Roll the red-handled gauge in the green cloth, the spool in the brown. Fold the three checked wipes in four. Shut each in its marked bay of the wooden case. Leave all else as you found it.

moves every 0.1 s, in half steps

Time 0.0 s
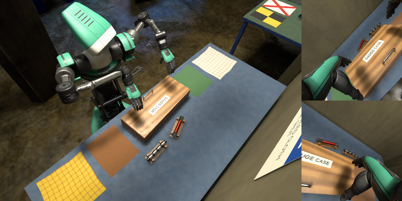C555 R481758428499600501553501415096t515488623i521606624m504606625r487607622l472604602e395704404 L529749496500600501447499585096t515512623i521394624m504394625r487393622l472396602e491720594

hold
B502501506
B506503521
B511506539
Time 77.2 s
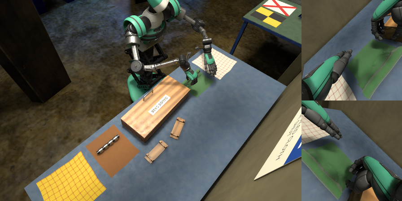C555 R582789501497599512588508453026t515526624i521567625m504567625r488567622l473569609e480762508 L615790535489599503452492587029t556396575i527357597m504347602r483356598l461378586e611761638

R495488484497500500500 L477506500495496494500
R492482478494498499500 L466510499491494489500
R490476472494498499500 L456512500489492486500
R488474469496498498500 L450514502487492484500t501500500
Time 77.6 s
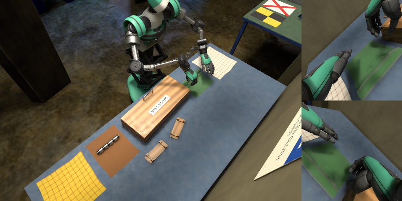C555 R580786497497600509588507453026t515526624i521567625m504567625r488567622l473569609e479761507 L609792535495600497448500585029t556396574i527357597m504347602r482355597l460378585e610763640

R488474466495496497500 L447514502486490486500
R488474466493496498500 L447516502486490486500
R487474464493496498500 L448516499487492484500
R488474466494496499500 L448516499487492484500t498499500
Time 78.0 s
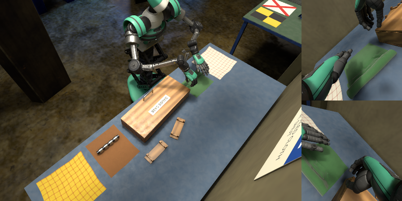C555 R578781489498600505590503456026t515526624i521567625m504567625r488567622l473569609e477758505 L599795535507599487443514581030t557397574i527357597m504347602r483355597l460378585e608768640

R490476465494498499500 L447516502487490484500
R491476463493498498500 L447514502486490483500
R491480461495496497500 L452516501486492483500t500500501
R494484461496494498500 L453520499487492484500t501501500e479522486
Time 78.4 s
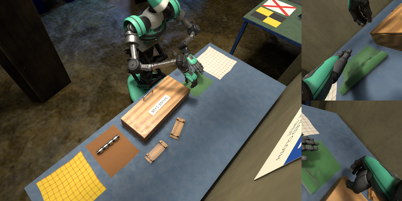C555 R576776482500600501591501458026t515526624i521567625m504567625r488567622l473569609e476756504 L589798535519596478440529575029t556396574i527357597m504347602r483355597l460378585e603774639

R497488458497494500500 L456524500489492486500e479522486
R500490456500494500500 L457530501489492486500t499499500e476524486
R503494456500494500500 L460538504490492488500t498499500
R504496458500492500500 L464542503491492489500t499500500
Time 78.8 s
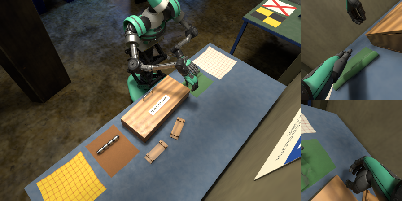C555 R576774473500600500592500462026t515526624i521567625m504567625r488567622l473569609e478754503 L580804535530591472440541568029t556396574i527357597m504347602r483355597l460378585e598779636

R504500461 L470542504492494491500
R504500466499494498500 L475538504494494492500t500500501
R502498477 L483528504495496494500
R501498486 L490518503t500499500
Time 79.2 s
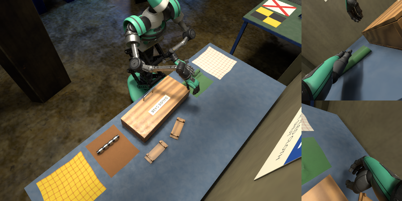C555 R577774466500600500594500466026t515526624i521567625m504567625r488567622l473569609e481752503 L575811535536588469439547564030t556397575i527357597m504347602r483355597l460378585e593784635

L496508501
R500500497
hold
hold
L500502500
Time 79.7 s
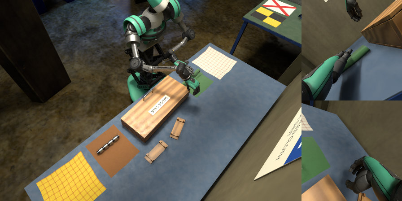C555 R577774465500600500594500466026t515526624i521567625m504567625r488567622l473569609e481752503 L575812535537588469439548564030t557396574i527357597m504347602r483355597l460378585e592784635

L498506501
L498512501
L498514501499500498500
L498512501
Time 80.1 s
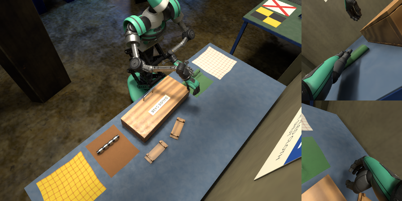C555 R577774465500600500594500466026t515526624i521567625m504567625r488567622l473569609e481752503 L575814535537587469440548563030t557396574i527357597m504347602r483355597l460378585e592785636

L498510501
hold
hold
hold
L500500503
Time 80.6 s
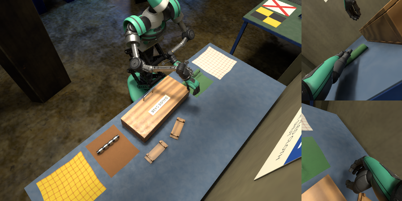C555 R577774465500600500594500466026t515526624i521567625m504567625r488567622l473569609e481752503 L575816535537587469440549563030t557396574i527357597m504347602r483355597l460378585e592785636

L500502503
L500504500
L500504500
L500502500
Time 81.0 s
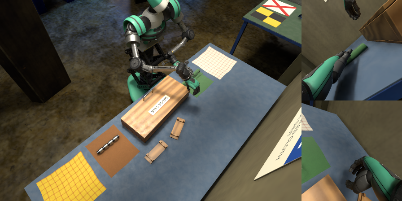C555 R577774465500600500594500466026t515526624i521567625m504567625r488567622l473569609e481752503 L575816536537587469440549563030t557396574i527357597m504347602r483355597l460378585e591785636

L500502500
L500502500
L500504500
L500504500
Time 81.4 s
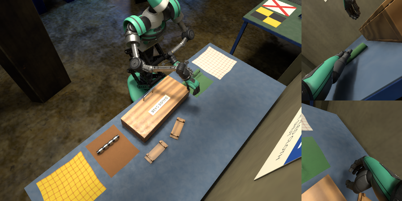C555 R577774465500600500594500466026t515526624i521567625m504567625r488567622l473569609e481752503 L575817535537587469440549563030t557396574i527357597m504347602r483355597l460378585e591785636

L500504500
hold
L498502501
L498502501
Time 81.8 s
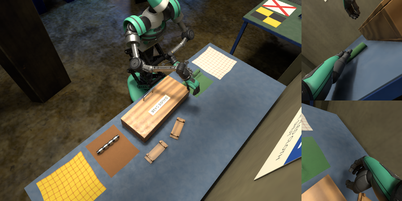C555 R577774465500600500594500466026t515526624i521567625m504567625r488567622l473569609e481752503 L575818536537587469440549563030t557396574i527357597m504347602r483355597l460378585e591785636

L500502500
hold
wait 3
L503502497
L506504495
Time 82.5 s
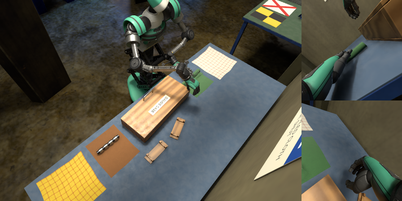C555 R577774465500600500594500466026t515526624i521567625m504567625r488567622l473569609e481752503 L575818535537587469440549563030t557396574i527357597m504347602r483355597l460378585e591786636

L508504494
L509502492
L509502492
L510502490
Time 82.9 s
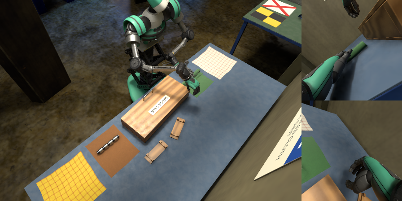C555 R577774465500600500594500466026t515526624i521567625m504567625r488567622l473569609e481752503 L577819534537587469440548563030t557396574i527357597m504347602r483355597l460378585e591785636

L510504490
L510504490
L509504492
L509504492
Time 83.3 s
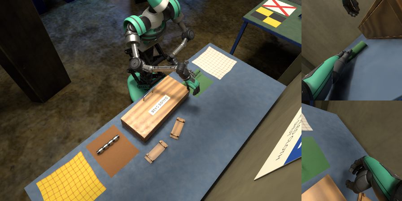C555 R577774465500600500594500466026t515526624i521567625m504567625r488567622l473569609e481752503 L579820532537587469440549563030t557396574i527357597m504347602r483355597l460378585e591785635

L509504492
L508502491
L508504491
L508504491t499500501
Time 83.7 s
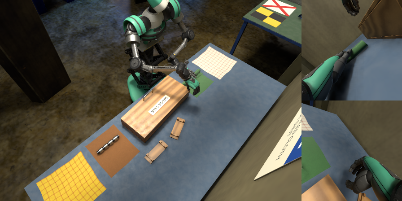C555 R577774465500600500594500466026t515526624i521567625m504567625r488567622l473569609e481752503 L581821530537587468440549563029t557396573i527357597m504347602r483355597l460378585e591785634

L511504491
L510500490
L511502491503500500500
L510500490t501501501
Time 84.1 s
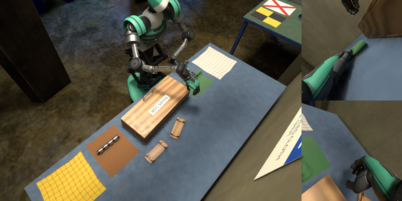C555 R577774465500600500594500466026t515526624i521567625m504567625r488567622l473569609e481752503 L582821528537587469440548564029t556396574i527357597m504347602r483355597l460378585e591785633

L511502491t501501501
L510502490
L508502491
L509500492t499500500
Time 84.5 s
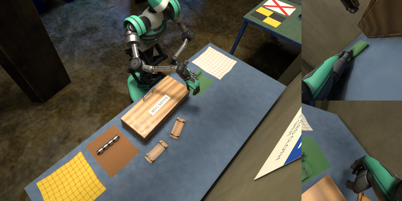C555 R577774465500600500594500466026t515526624i521567625m504567625r488567622l473569609e481752503 L584822526537587469440548564030t557397575i527357597m504347602r483355597l460378585e591784632

L506502495
L505502496t498500500
hold
hold
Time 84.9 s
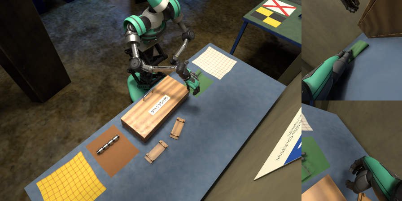C555 R577774465500600500594500466026t515526624i521567625m504567625r488567622l473569609e481752503 L585822525537587469440548564030t556397574i526357597m504347602r483355597l460378585e591784632

hold
hold
Lt498499501
hold
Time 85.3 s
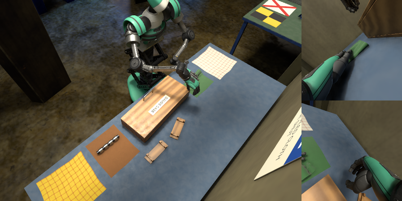C555 R577774465500600500594500466026t515526624i521567625m504567625r488567622l473569609e481752503 L585822525537587469440548564029t556396575i526357597m504347602r483355597l460378585e591784632

Lt499499500
hold
hold
Lt499500500i501500500
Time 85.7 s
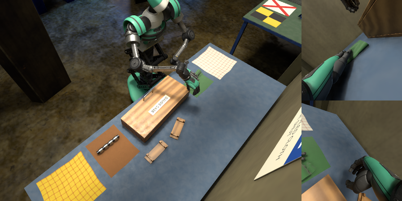C555 R577774465500600500594500466026t515526624i521567625m504567625r488567622l473569609e481752503 L585822525537587469440548564029t555396574i526357597m504347602r483355597l460378585e591784632

L500498500
L500494500t500500501
L500484500
L498474501
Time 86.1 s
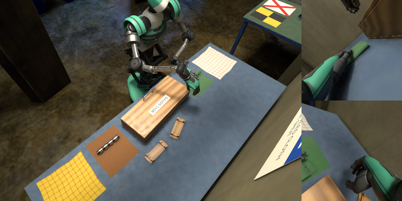C555 R577774465500600500594500466026t515526624i521567625m504567625r488567622l473569609e481752503 L585820525537588469440548564029t555396575i527357597m504347602r483355597l460378585e592784632

L498464501t501500500i499500500
L500458503
L501456504
L505456506501500502500e517486502
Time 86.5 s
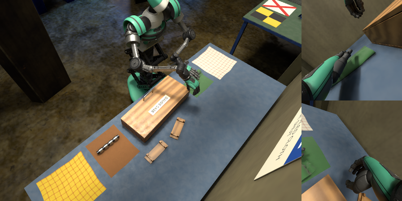C555 R577774465500600500594500466026t515526624i521567625m504567625r488567622l473569609e481752503 L585812526537588469440548564030t557397575i526357597m504347602r483355597l460378585e593783632

L513456507502502506500t499499500e523480507
L522458511506506511500t498499500
L526462513509508514500t499500500
L527464514509508514500t501500500
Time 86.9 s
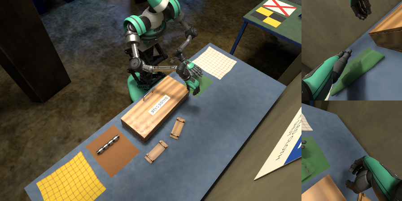C555 R577774465500600500594500466026t515526624i521567625m504567625r488567622l473569609e481752503 L589804528529591472439540568029t555396575i526357597m504347602r483355597l460378585e598778634

L525464515507508512500
L527464514507508512500t500500499
L527464514509506514500t499500500
L527464514509506514500
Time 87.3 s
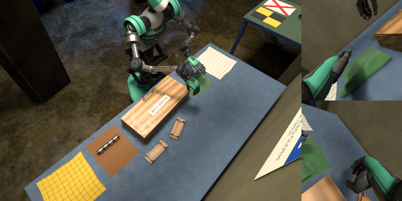C555 R577774465500600500594500466026t515526624i521567625m504567625r488567622l473569609e481752503 L594797531519595476440531573029t555396574i526357597m504347602r483355597l460378585e603774638

L527464514509508514500
L528464516509508514500
L526466513507508512500
L523468512508506509500e520474509
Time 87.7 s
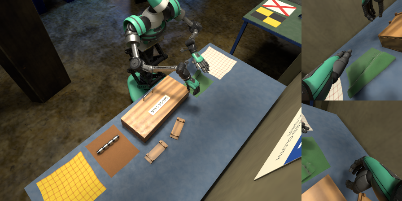C555 R577774465500600500594500466026t515526624i521567625m504567625r488567622l473569609e481752503 L599790534510598480442522578030t555396574i526357597m504347602r483355597l460378585e607769641

L519476511506504508500
L513482507504504505500
L505492503501502504500
L501496502
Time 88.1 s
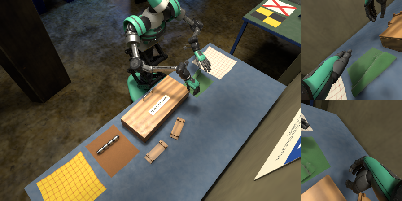C555 R577774465500600500594500466026t515526624i521567625m504567625r488567622l473569609e481752503 L601787536506598482443518580030t555396574i526357597m504347602r483355597l460378585e609766643

hold
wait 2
Lt511508504i499505505m500502502
Lt523532521i498511512m500513512r501506506l500501502
Lt515562538i496526522m500526518r502513512l503506507
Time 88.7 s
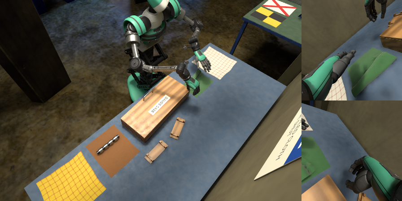C555 R577774465500600500594500466026t515526624i521567625m504567625r488567622l473569609e481752503 L602787536506598482442518580039t572412584i525363604m504354609r483358600l460378586e609766643

Lt481586545i496528520m500532518r504530521l507512513
Lt442588531m500530512l510514513
Lt449559513i498515507m500520506
Lt464531500m500513503r501512505l504505504
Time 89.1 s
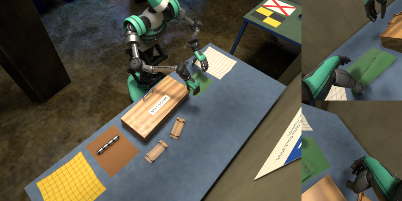C555 R577774465500600500594500466026t515526624i521567625m504567625r488567622l473569609e481752503 L602787536506598482442518580096t525505625i521391623m504389625r487386619l470392600e609766643

Lt487512497r501508503l502504503
Lt493505499
R500500503t500494500i500507500m500507500r500507500l500507500 Lt497494501i500511502m500507500r501508500l502506504
R501500504t500488500i500513500m500513500r500512500l500512500 L501500502t498487501i500516501m500512500r500512500l501509505
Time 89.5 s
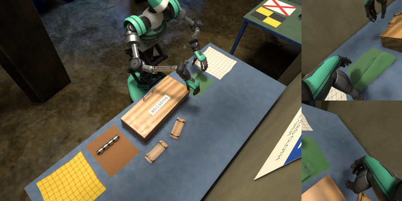C555 R577774465500600500594500466031t515524624i521570625m504570625r488571622l473573610e481752503 L602787536506598482442518580096t515510624i521400625m504396625r488396622l472397603e609766643

R500500510502500499500t500488500r500512500l500512500 L501502502500498500500i500515501m500512500r500511500
R503502516 L500502500498496501500t500490500i500511500m500512500r500512500l500508504
R504504525503500497500i500503500m500503500 L500502500498496504500t500494500i500511500m500512500r500512500l501510504
R508504532503502497500 L501504502498494504500i500505500m500512500r500512500l500511503
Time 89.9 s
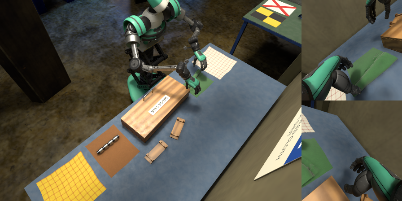C555 R578775469502600501594499466051t515514624i521580625m504580625r488580622l473582610e480753503 L602787536504598482440517578066t515496625i521416625m504412625r488412622l472409609e609767643

R507504538503502495500 L500506503497492503500t500498498i500505500m500505500r500505500l500510501
R508506542503502495500 L500506503495492504500t500493500m500505500r500505500l500504500
R507506543505500493500 L500506503497492505500t500496500i500503500m500501500l500502499
R508506545505500493500e488508502 L501506502497492505500t501484499i500509499m500506499r500503500l500501500
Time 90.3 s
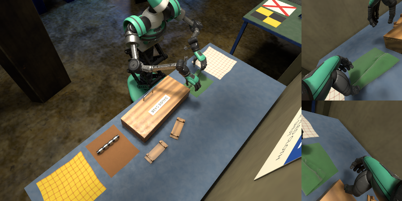C555 R580776477506600504593496465052t515513624i521580625m504580625r488580622l473582610e478756504 L602789536503598479435517574057t515491625i521420625m504418625r488418622l472416609e608768644

R508508545503502495500 L501506502495492504500t500498500i500501500m500502500
R511506545505502496500 L501506502495492504500t500494500i500502500m500503500
R509508546505502496500 L500508503495492504500t499503500i500496500m500499500
R508506545505502493500 L501510502497492505500
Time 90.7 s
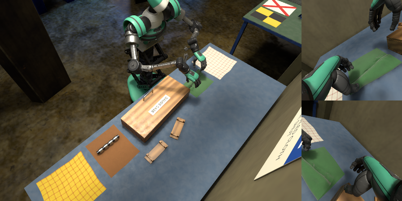C555 R582778487509599506593494463052t515513624i521580625m504580625r488580622l473582610e477758505 L602790536501597476431518570050t515485624i521422625m504420625r488419622l472417609e607769644

R507508543505502493500 L501510502497490505500
R508510542505502493500 L500512500498490504500
R508516542503500495500 L498514501497494503500
R506522542503498495500 L498516501
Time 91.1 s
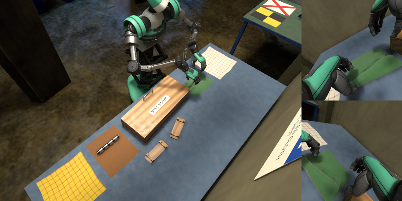C555 R584781496514599509592491462052t515513624i521580625m504580625r488580622l473582610e475762506 L602793536500597474426517566052t515487624i521420625m504420625r488419622l472417609e606771645

R503526539502498493500 L500518503498498501500
R503528536502498490500 L501520502
R501532533502498490500 L500520500
R500536528504498492500 L500520500
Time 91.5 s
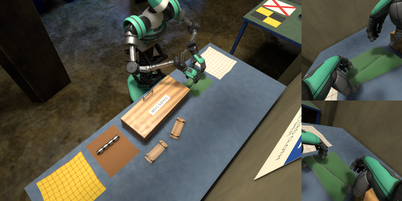C555 R584787503519598511592486463052t515513624i521580625m504580625r488580622l473582610e472766509 L602797536499597474426517565052t515487624i521420625m504420625r488419622l472417609e605773646

R499538524502498493500 L500522500
R501540520501498494500 L500522500
R501544514499498496500 L500520500
R500546510 L498518501e500500503
